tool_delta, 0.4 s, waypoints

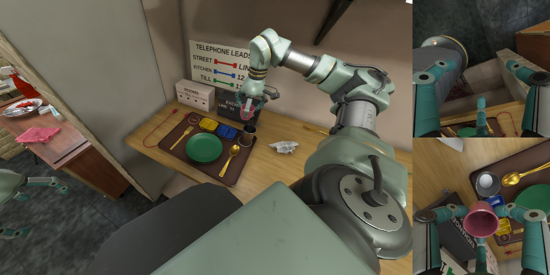R 177 372 479, 0 100 0, -99 0 -14, 52, tips 0 -34 138, 29 17 138, -29 16 138. L -451 396 107, 0 100 0, -94 0 33, 101, tips 0 59 147, 51 -30 147, -51 -29 147. Base. Head -31 49. Camera 1327, 0 75 66, 100 0 0

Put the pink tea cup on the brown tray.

R417638515500500500485t500506498i491496496m509496496 L500500500500500500501i501500500m499500500 B500500500 E501500
